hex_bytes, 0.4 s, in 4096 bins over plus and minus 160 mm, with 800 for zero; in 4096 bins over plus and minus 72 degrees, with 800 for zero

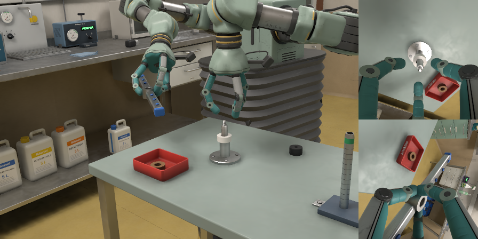R -78 257 1042, -10 62 -78, -56 -68 -47, 19, tips 0 -8 144, 5 0 143, -33 19 146. L 108 288 943, 0 100 0, 27 0 -96, 50, tips 0 33 146, 29 -17 146, -28 -16 146. Camera 421, -2 31 95, 100 5 0

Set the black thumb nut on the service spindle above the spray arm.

9F376388585C89677BF9380080080080080080080080080099084F7C98008008009AD80082C8018207F98017DC7E6801
